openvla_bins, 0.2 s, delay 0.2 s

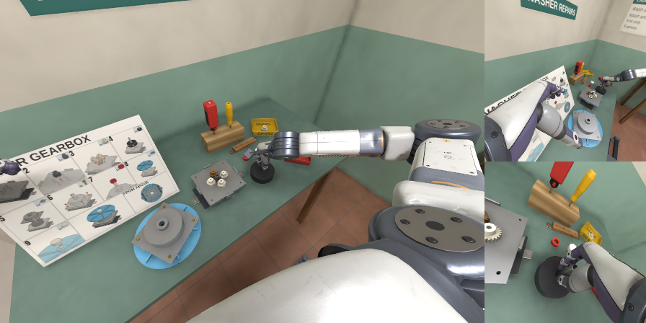R 81 14 712, 0 67 74, -24 -72 65, 8, tips 15 35 125, 24 57 126, 6 59 125, -10 43 56, -22 42 51. L -448 55 314, 74 43 52, -3 79 -62, 96, tips 15 12 123, 21 -106 124, 4 -106 125, -13 -107 122, -28 -104 102. Base. Head -28 48. Camera 599, 0 -67 -74

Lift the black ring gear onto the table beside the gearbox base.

128 123 122 128 128 128 74 128 120 128 128 137 128 128 136 128 128 128 131 128 127 131 128 128 128 128 128 128 255 128 128 128 128 128 128 128 128 128 128 128 128 128 128 128 128 128 128 128 128
